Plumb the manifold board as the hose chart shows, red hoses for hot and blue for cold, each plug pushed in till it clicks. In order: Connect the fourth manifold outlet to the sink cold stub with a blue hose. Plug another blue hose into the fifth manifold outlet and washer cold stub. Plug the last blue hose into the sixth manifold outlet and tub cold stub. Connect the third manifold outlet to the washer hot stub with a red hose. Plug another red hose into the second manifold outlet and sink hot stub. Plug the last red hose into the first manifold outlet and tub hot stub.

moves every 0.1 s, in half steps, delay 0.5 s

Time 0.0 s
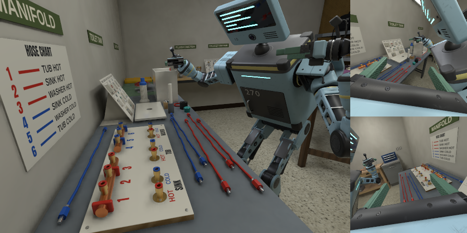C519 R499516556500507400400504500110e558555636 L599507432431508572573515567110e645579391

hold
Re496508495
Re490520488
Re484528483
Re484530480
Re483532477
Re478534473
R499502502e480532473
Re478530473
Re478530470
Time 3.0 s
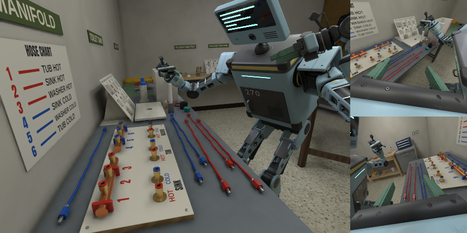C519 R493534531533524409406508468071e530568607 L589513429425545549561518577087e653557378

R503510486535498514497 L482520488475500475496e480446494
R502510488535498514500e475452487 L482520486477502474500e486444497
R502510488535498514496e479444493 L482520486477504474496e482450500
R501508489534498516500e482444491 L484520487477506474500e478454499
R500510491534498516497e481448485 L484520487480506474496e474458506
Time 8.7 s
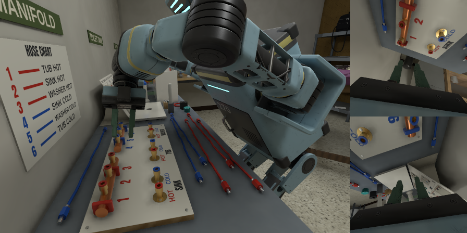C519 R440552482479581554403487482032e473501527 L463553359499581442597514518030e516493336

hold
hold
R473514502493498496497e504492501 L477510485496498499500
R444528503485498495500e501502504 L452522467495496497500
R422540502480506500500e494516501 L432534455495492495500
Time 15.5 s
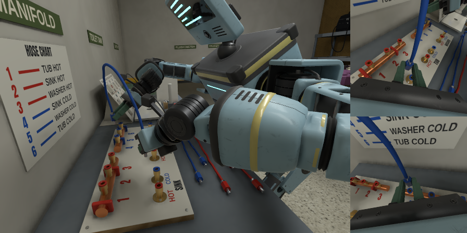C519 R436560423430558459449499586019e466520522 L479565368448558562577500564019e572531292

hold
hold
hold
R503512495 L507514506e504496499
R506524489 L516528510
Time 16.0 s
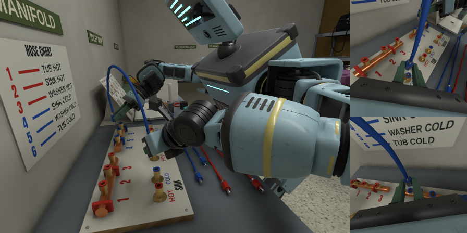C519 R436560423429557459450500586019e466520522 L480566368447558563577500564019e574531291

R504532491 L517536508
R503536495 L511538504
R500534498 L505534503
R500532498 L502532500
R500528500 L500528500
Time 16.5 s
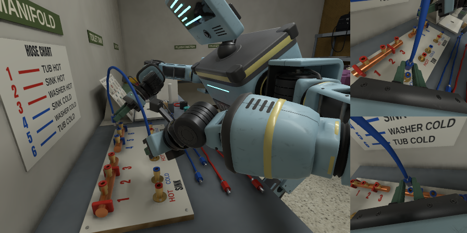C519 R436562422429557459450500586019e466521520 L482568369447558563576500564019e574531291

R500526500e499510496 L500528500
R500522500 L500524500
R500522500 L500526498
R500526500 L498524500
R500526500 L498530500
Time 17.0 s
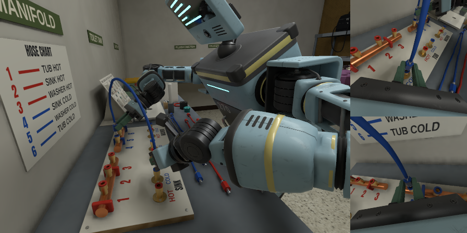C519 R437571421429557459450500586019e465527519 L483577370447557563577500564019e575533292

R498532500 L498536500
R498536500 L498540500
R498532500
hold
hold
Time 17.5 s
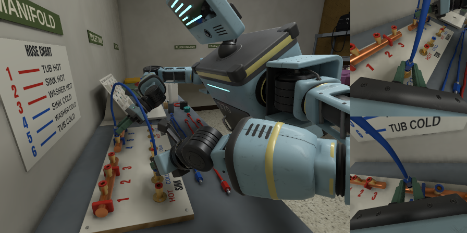C519 R437574421428555458450499587019e465529519 L483579370446555563576501564019e575534292

hold
hold
hold
R498518500 L498520498
R498510500 L498508498
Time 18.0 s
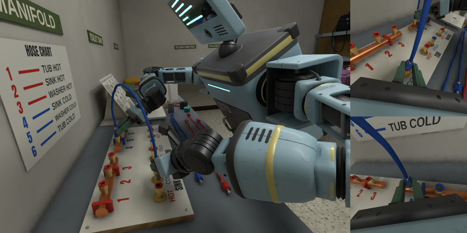C519 R437575421427555458450500586019e465530519 L483580370445555564576501565019e575535292

R500502500 L498502500
R500498500 L500496500
R500496500
L500494498
hold
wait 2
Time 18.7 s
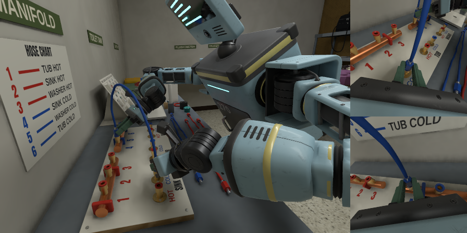C519 R437575421428556459450500586019e465530519 L483580370447557563577499564019e574535292

hold
R502500500 L502500500500500500500
hold
hold
hold
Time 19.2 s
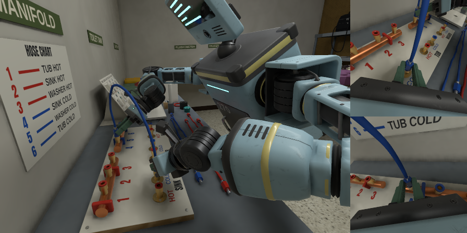C519 R437575421429557459450500586019e465529519 L483580370448558563577499564019e574535292

R500500500 L500500500
hold
hold
hold
R500500500500500500512 L500500500500500500512
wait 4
R517496508 L513496486
R543492521500498498500 L531490468498500500500
R562488525506494491500 L547486463491500494500
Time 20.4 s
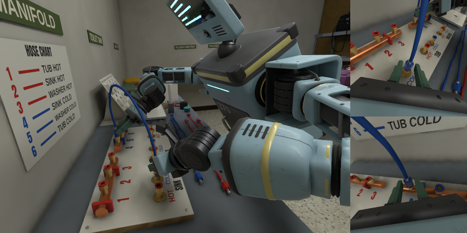C519 R437575421429557459450500586031e465529519 L483580370448558563577499564031e574535292

R572488517514488482500e504466509 L552488474482500486500
R568490506517484475500e502458500 L550490486477500481500
R563494501518482473500e502462498 L544492493476500479500
R553494499517484477500e501470494 L535494497479500481500e494488499
R541496498514488481500e500476492 L527496499482500486500e494500499
R527500499509492486500e499488496 L518500500490500490500e492502498
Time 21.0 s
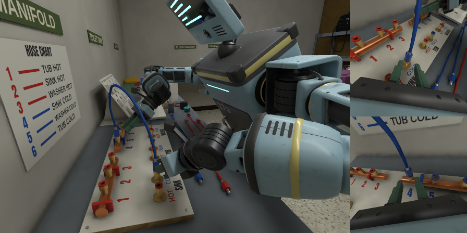C519 R448572425435564459446499584031e466526522 L492578364451564559577500564031e584533291

hold
hold
R500500500
hold
B496501499
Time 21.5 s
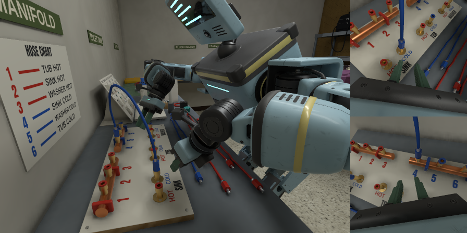C519 R461571425454580461436500577031e466519521 L500576363461579546576500565031e584530291

L500500500498500500500 B486505495
B472509491
B458514487
B449517484
B444519482
B442519481
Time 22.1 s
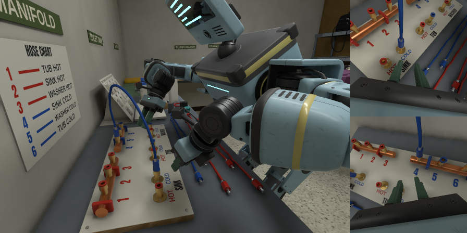C519 R462571426454580461436500577031e469519521 L501577363462580546577499564031e585530291

B445518482
B451516484
B461513488
B474509492
B488504496
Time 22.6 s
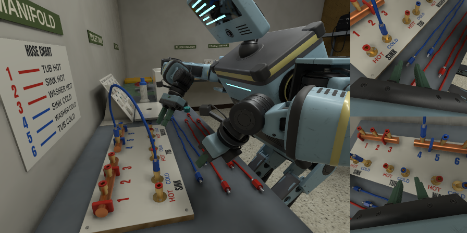C519 R487571431452580464440500580031e502519526 L523576366464580548580500560031e604530290

hold
L496502502
hold
hold
hold
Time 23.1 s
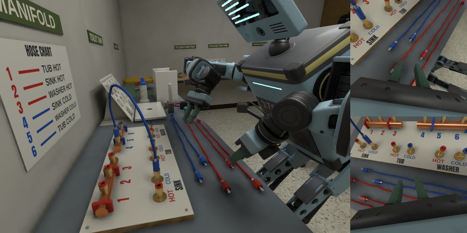C519 R510571434450580466444500583031e525519528 L543576368466580550583500556031e618530288

hold
hold
R496502524507492495500 L495502506496506496500
R491504549513484491500 L491504511491512489500
R487506569517478488500 L486506517487516485500
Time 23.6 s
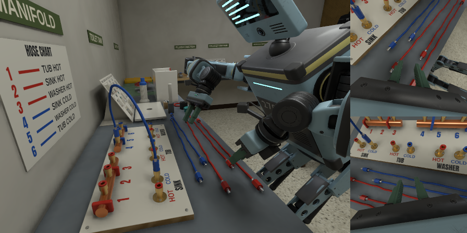C519 R509571434450580466444500583031e524519529 L542576368466580550583500556031e617530288

R488508579520474484500 L484508520484520480500
R486506583522474482500e542492561 L484508520482520478500
R485506585522474484500e539494550 L482508520482520480500
R485506587524474484500e534494540 L484506518482520482500
R485508591525474487500 L484506518480520482500
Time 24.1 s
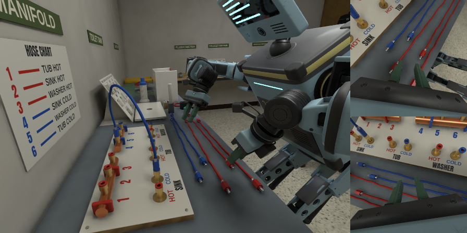C519 R507572445460586469434496575031e529519537 L540577371478586546587496548031e608529289

R483508593527474487500 L484508516476516483500
R481506593529474489500 L484506514473514489500
R480508594531476493500 L487504513470512495500
R480508596531478495500e518496516 L489504511468508497500
R480506596533480495500 L489504509466506501500
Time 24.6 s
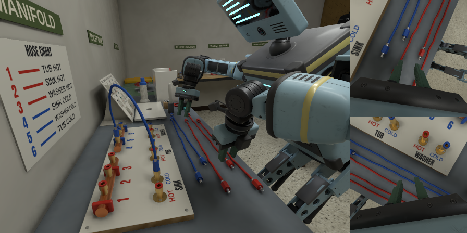C519 R504574466478595480419493559031e539518551 L536579375500594534593488534031e586526297

R480504596533480495500 L489502507465504505500e453468547
R481504593533478495500 L491502507467502507500
R481500591531476493500e511500509 L491498509467502507497
R481494585531476493500e509494507 L488494519467502505500
R482494583529476493500e509496507 L483492528468502501500
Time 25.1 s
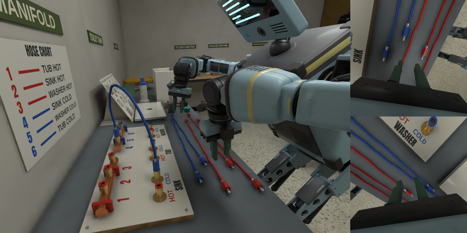C519 R498576494487599506407486535031e544518557 L532581378507600503596492528031e568520309

R482494581529476491500e511498509 L475486546466504495500
R484494579527476491500e509500507 L470482557467504491500
R485498573527476491500e507500507 L470490561469504491500e451476628
R485504569527476491500 L470502557471504491500e465468629
R489524553527478491500 L478524540475504489500e477482608
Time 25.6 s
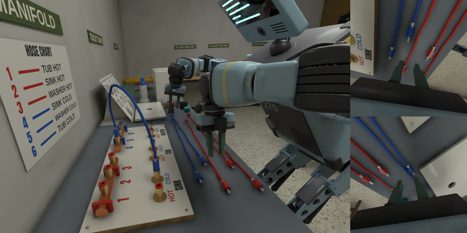C519 R493575516490595529402486512031e548518560 L529580382503597476596503527028e556513325

R492544535523480490500 L488536523481504492500e482508579
R494544518517486494500 L495536510488504497500e488520541
R497534508510492497500 L498526502494502497500e494514518
R500520502506496499500 L500516500
R500512500 L500508500498500500500
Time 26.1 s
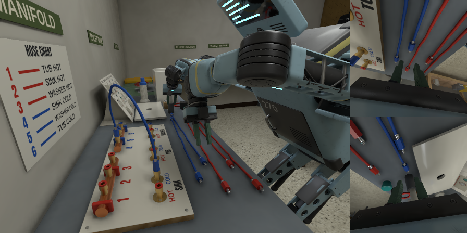C519 R489578535489585551401496486031e549519561 L521581397511585448598501522028e544507356

R500504498500498500500
hold
R500500500
hold
hold
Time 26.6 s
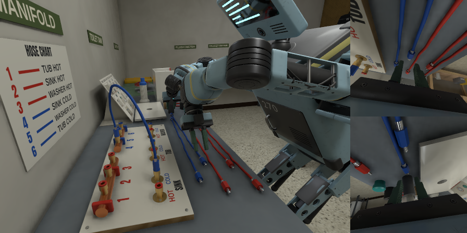C519 R489585537489582556402500480031e547521560 L521586397512582444598500521028e542510363

hold
R502512500 L501512494
R504524498500498500500 L503524490
R504532498 L503526490
R502534500500498500500 L501522492
R502530500 L497522494
R502526500 L494526495
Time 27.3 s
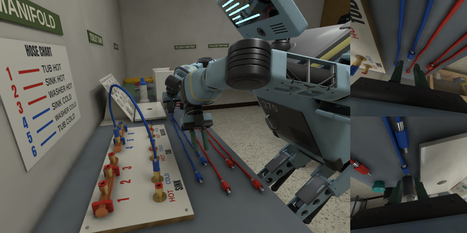C519 R489585537488582556402500480031e547522560 L521586397512582444598500521028e542510362

R500522500 L496526500
R500518500 L498526500
R498510500 L496524498
hold
L498504500
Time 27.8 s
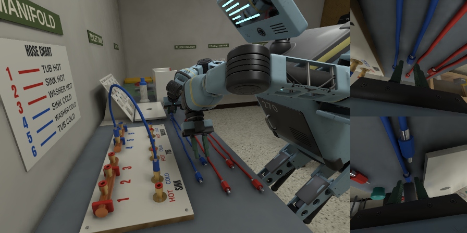C519 R489593537488582556402500478031e546524559 L521593395512582444598500521028e541514361

hold
R500502500500500500469 L498504500500500502472
hold
hold
L496504498502500500500
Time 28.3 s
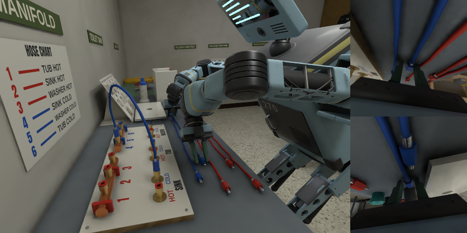C519 R489596537488582556402500478031e546525559 L521596395512582444598500521028e541516362

hold
hold
R488482497490502501500 L492484499507498507500
R477460492479506504500 L484462500517494512500
R469440487471510505500 L481440504525490515500
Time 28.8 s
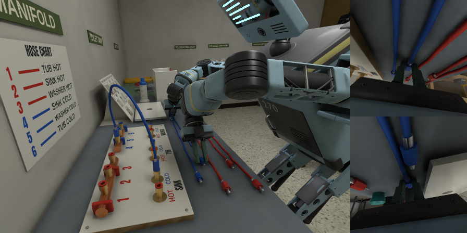C519 R490596537488582556402500478019e546525559 L521596395512582444598500521019e541516362

R467430487467512505500e513478507 L479432504528490517500
R465426486465512505500e512474505 L477426506530488519500
R463428484465512507500 L477426506530488517500
R462428482465514507500 L477428506530490517500
R462432478465514505500 L475432510530490517500
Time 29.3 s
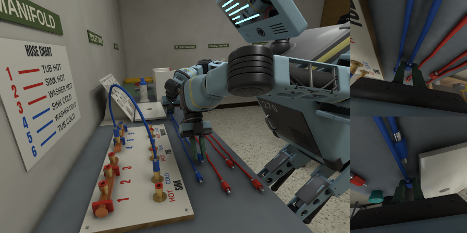C519 R486589535488588546402496482019e548523561 L518589395509588453597504525019e543512355

R461438468465512505500 L470438519530488517500
R458446456465512507500 L465446529530488519500e516484478
R456458441465512507500 L462460540530488519500e509490489
R453466427465512505500 L457470552530488519500
R451478413465512505500 L449484565530490517500
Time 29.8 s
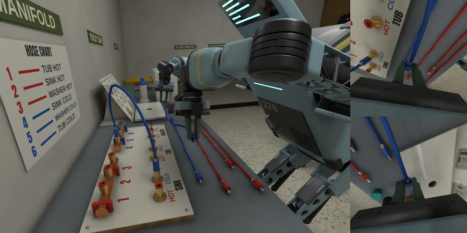C519 R476569531488598517401488498019e549518561 L512570397496598480592511537019e550503341

R450488402467512505500 L446494575528490517500
R452496399469512505500e466502462 L448502579526490517500
R452498395469512507500e464504460 L448504581526490517500
R452500395469512507500e464506458 L448506581526492517500
R452500395469510505500 L448506581526490517500
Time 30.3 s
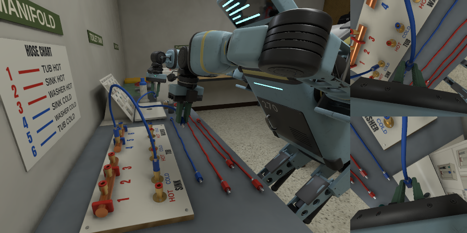C519 R464558513483598486402485514019e542516554 L501560409480598506585514551019e551502339

R452500397469510505500 L448506581526490517500
R452498397469512505500 L446504581526490517500
R452498397469512505500 L446506581526490517500
R450498396469512505500 L448506579526490519500e485528551
R452500399469512507500 L448506579528490519500e487526553
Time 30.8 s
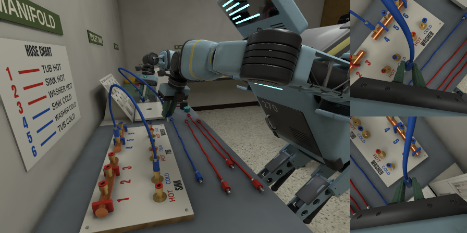C519 R451558486476589462405487528019e532517542 L487561431465590527578512562019e545508349

R456502401467512507500 L448510579528490519500
R463506412467512507500 L454512574526490517500
R471512429471512505500 L464514561525492515500
R483508454479508504500 L476510542519494512500
R491504473488504503500 L485508525511496509500
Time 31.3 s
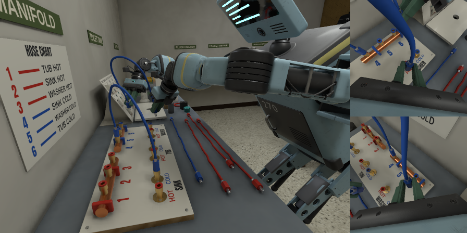C519 R438558458468575442409493541019e523523527 L472562452449575543570507571019e541515363

R497502486494502501500 L493504513506498505500
R499502492496502502500 L495504506502498502500
hold
R500500500500500500500
hold
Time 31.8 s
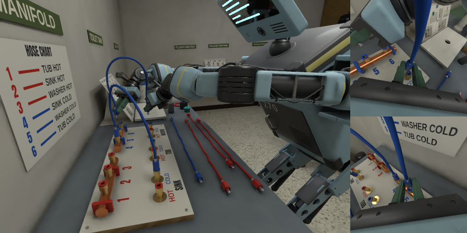C519 R431559441460558429413500549019e520530519 L463565466438558552565500576019e539524373

hold
hold
R504514498 L506514505
R508528497 L511532509
R508538499 L513542511
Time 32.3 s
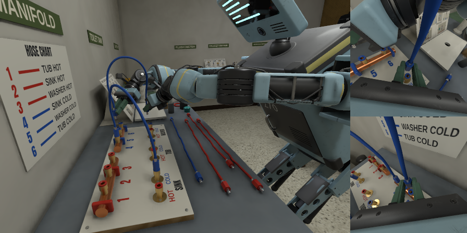C519 R431560440459557429413500550019e520531519 L463565467437558552564500577019e539524373

R506536499 L509542507
R504536498 L504538504
R500532500 L500534500
R500530500 L500530500e500514504
R500526500 L500528500e502510500
R500526500 L500524498e500512502
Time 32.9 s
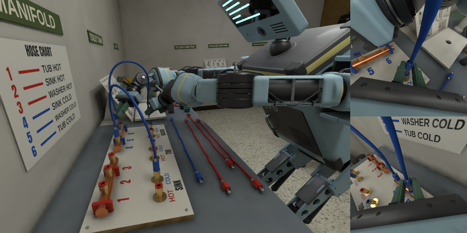C519 R433566440459558429413500550019e520534520 L465572468437558552564500577019e539529374

R500530502 L500530498e500514504
R500536502 L498536500
R500538502 L500536500
R498546500 L498544500
R498552500 L498550500
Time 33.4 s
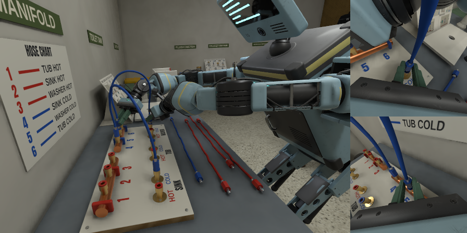C519 R433572439459556429413499550019e521538520 L465579469436556553564501577019e539533375

R498552500 L498550500
hold
hold
hold
R498556500 L498548500
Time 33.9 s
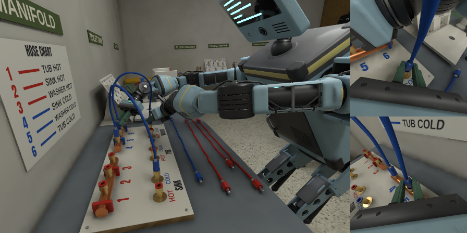C519 R433573439457554428413499550019e521540520 L466581469435554553564501577019e539535375

R498562500 L498550500
R498562500 L498552500
hold
hold
R498534500e495490491 L498530500
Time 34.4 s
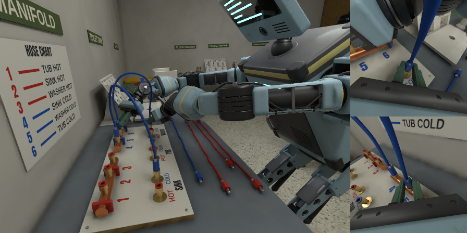C519 R433574439457554427413499550019e521541520 L466581469435554554564501577019e539536375

R498514500 L498510500
R498504500 L500502500
R500498502 L500498500
R500496502 L500496500
hold
hold
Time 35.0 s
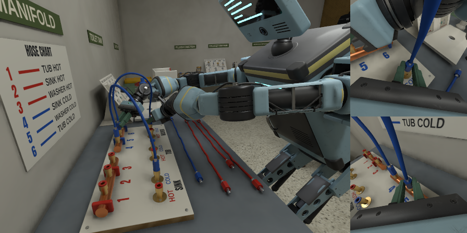C519 R433575439458555428413500550019e521539520 L465581469436556553564500577019e539535375

R500496502500500500512 L500496498500500500512
hold
hold
hold
R509502511 L511500491
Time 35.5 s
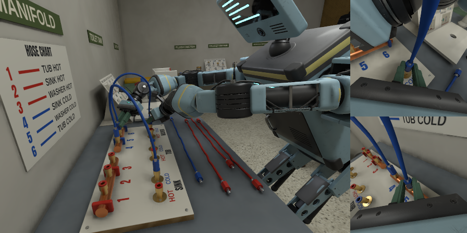C519 R433575439460557429413500549019e520538520 L465581469437558552564500577019e539534375

R521496534 L531496475
R522488559506498499500 L548486461494502497500e500476444
R511482573519494496500 L555480451485506490500e504444444
R502480581529490495500 L556476441475510485500
R502482581535488493500 L553476433470512481500
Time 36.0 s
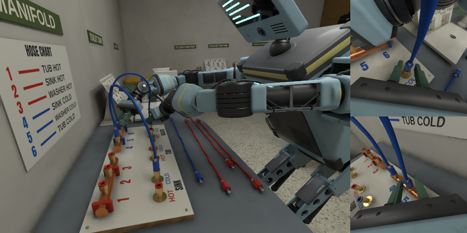C519 R434574440460557429413500549031e521537521 L466580468437558552564500577031e539533374

R516486578537486494500 L548478418468512481500
R535486572535486493500 L544480404468512481500
R549490571535488493500 L541482394470512481500e525452436
R555490570533490493500 L540482387470512481500e529456435
R555490568533490493500 L538484387470512481500e531466437
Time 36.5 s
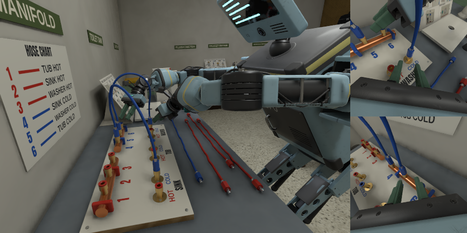C519 R436570460466571439410494544031e524530529 L480575454446570546569506572031e541520360

R555492568533488493500 L538486387472512481500e530472443
R555488568533488495500 L536482385472512483500
R555488568531488495500 L538482385472512483500
R555492570533488493500 L538484385470512481500
R555492568535488493500e527474527 L538486387468512481500
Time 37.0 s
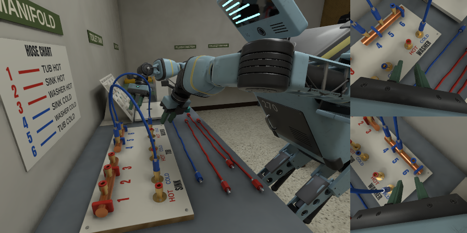C519 R449566479475589460406488531031e529521538 L491570426462588529578513562031e547508343

R556498566535488492500 L537490393468512481500
R554504560535488492500 L536500407468512481500e520482482
R551516549537488492500 L530512425466512480500e508484499
R548526541537488494500 L526522442466512478500e497490512
R545536533537488494500 L524532460466512478500
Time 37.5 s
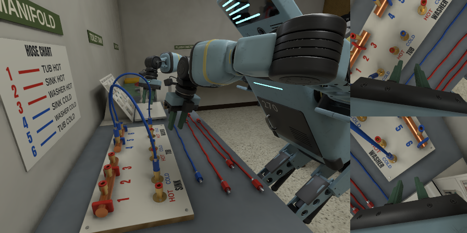C519 R463563497483598487402485516031e537515548 L500565396479597507586515549031e556502329

R542542524537488494500 L521540476468512481500
R538546518537488492500 L517548488468514481500
R539550516537488492500 L517550494466514480500
R537550516537488494500 L517548496468512483500
R535546514535488493500 L515546495469510485500
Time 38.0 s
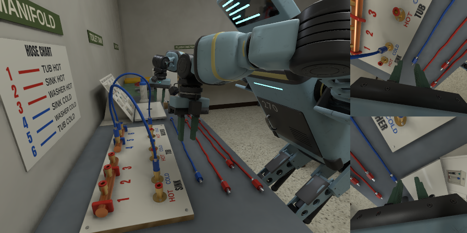C519 R476567510488598515401488502031e541513552 L508568378494598482593512536031e558500329

R527534509527490495500 L513536495475510487500
R519524506519494496500 L508524499485506490500
R512514505510496497500 L504514498491504493500
R506508503506498499500 L502508498
L502504500
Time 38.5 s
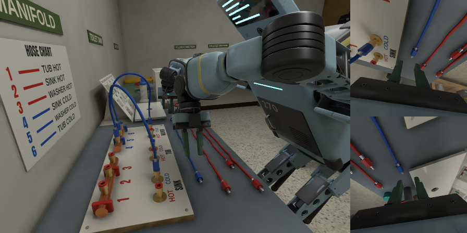C519 R486580515490588546401496488031e537516548 L513580375506588454597505522031e549504342

L502502500500500500500
hold
R500502500
hold
hold
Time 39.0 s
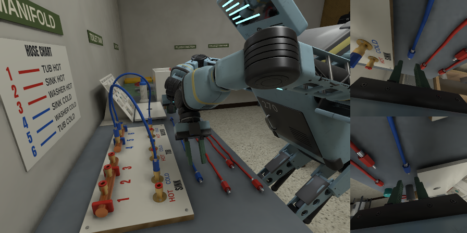C519 R490584516490582557401500483031e535517547 L514585375510582444599500517031e547507346

hold
R500518498 L500518496
R498536498e493508493 L503534492498502500500
R498544498e491510491 L503542492
R498538498 L502540496
R500534500 L500534498
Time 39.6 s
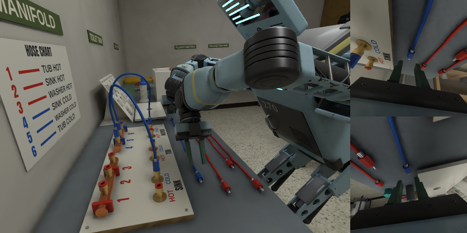C519 R490585516490582557401500483031e535517547 L515585375510582444599500517031e547507346

R500526500 L500526500
R500514500 L500514500
hold
R500502500500500500469 L500502500502500500469
hold
